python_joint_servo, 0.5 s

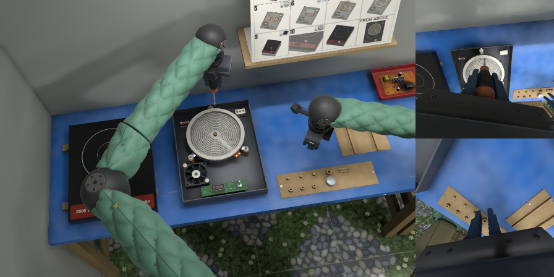R joints 54 41 -68 116 -116 99 20, 656 -122 118, 0 0 -100, 74 -67 0, 14. L joints 77 32 -77 84 78 -94 25, 897 138 240, 1 0 -100, -42 -91 0, 29. Torso joints 769. Base. Camera 105 317 1415, 46 -8 -89, -26 -96 -5
right.servo_j([0.941, 0.708, -1.185, 2.022, -2.022, 1.720, 0.346])
right.gripper.move(0.014)
left.servo_j([1.347, 0.560, -1.341, 1.471, 1.359, -1.648, 0.441])
left.gripper.move(0.029)
torso.move(0.769)
base.move(0.000, 0.000, 0.000)

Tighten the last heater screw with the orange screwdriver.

right.servo_j([0.942, 0.708, -1.184, 2.023, -2.020, 1.722, 0.346])
left.servo_j([1.320, 0.588, -1.323, 1.602, 1.357, -1.673, 0.894])
left.gripper.move(0.000)
torso.move(0.767)
